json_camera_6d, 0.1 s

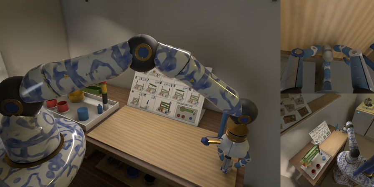R 318 254 660, 12 81 57, 64 -50 58, 40, tips 0 -28 146, 24 14 147, -24 14 147. Base. Camera 554, 0 -90 -44
{"arm": {"position": [0.318, 0.254, 0.660], "rotation": [-0.760, -0.298, 0.578, 0.640, -0.502, 0.582], "gripper": 0.040, "thumb": [0.000, -0.028, 0.146], "index": [0.024, 0.014, 0.147], "middle": [-0.024, 0.014, 0.147]}, "base": [0.000, 0.000, 0.000]}

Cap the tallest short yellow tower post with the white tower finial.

{"arm": {"position": [0.319, 0.254, 0.660], "rotation": [-0.760, -0.296, 0.579, 0.639, -0.503, 0.581], "gripper": 0.039, "thumb": [0.000, -0.027, 0.146], "index": [0.023, 0.013, 0.147], "middle": [-0.023, 0.013, 0.147]}, "base": [0.000, 0.000, 0.000]}
